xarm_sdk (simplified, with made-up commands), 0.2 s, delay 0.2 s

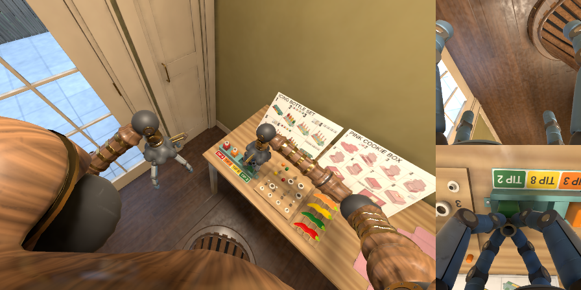R 570 -53 114, 0 0 -100, 96 28 0, 18, tips 0 -19 178, 19 0 178, 0 19 178, -19 0 179. L 365 340 268, -1 0 -100, 0 -100 0, 195, tips 0 110 179, 110 0 179, 0 -110 179, -110 0 179. Base. Camera 104 22 935, 53 16 -83, 29 -96 0
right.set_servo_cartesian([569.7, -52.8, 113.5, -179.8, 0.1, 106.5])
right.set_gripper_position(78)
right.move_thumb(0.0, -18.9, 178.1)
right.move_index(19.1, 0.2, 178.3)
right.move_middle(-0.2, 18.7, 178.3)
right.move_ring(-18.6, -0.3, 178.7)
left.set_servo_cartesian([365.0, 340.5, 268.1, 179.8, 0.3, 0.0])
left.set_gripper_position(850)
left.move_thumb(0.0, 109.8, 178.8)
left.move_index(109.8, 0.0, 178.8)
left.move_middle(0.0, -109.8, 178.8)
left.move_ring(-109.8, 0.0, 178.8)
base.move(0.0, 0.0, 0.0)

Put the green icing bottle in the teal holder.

right.set_servo_cartesian([570.0, -53.0, 103.4, -179.9, 0.1, 106.4])
right.set_gripper_position(14)
right.move_thumb(0.0, -4.7, 170.2)
right.move_index(-2.5, 0.5, 165.5)
right.move_middle(-0.1, -1.8, 165.6)
right.move_ring(2.4, 1.7, 165.7)
left.set_servo_cartesian([365.0, 340.5, 268.1, 179.9, 0.2, 0.0])
base.move(-0.1, 0.0, 0.0)
